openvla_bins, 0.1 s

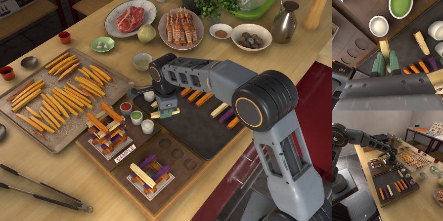R -4 2 1033, -1 63 78, -25 -75 61, 14. Camera 930, -1 -63 -78

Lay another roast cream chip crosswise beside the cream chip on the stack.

127 135 120 129 137 140 34
